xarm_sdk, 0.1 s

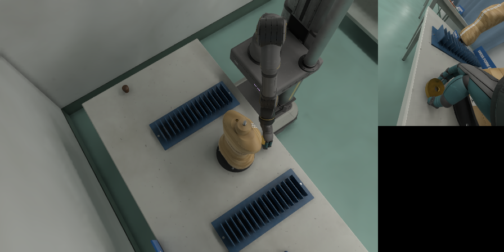R 265 314 17, 0 0 -100, 54 84 0, 42, tips 13 10 104, 18 65 106, 3 65 105. Base. Camera 714 523 1302, -15 -33 -93, -84 54 -6
arm.set_servo_cartesian([264.7, 313.7, 16.5, -179.9, 0.1, 147.3])
arm.set_gripper_position(446)
arm.move_thumb(12.9, 10.0, 104.5)
arm.move_index(17.8, 64.9, 105.5)
arm.move_middle(3.3, 65.0, 105.2)
base.move(0.0, 0.0, 0.0)

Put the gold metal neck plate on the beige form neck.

arm.set_servo_cartesian([264.2, 314.1, 41.5, -179.9, 0.1, 147.3])
arm.set_gripper_position(292)
arm.move_thumb(13.8, 24.7, 102.3)
arm.move_index(17.6, 54.7, 103.6)
arm.move_middle(3.5, 60.2, 104.3)
base.move(0.1, -0.1, 0.0)
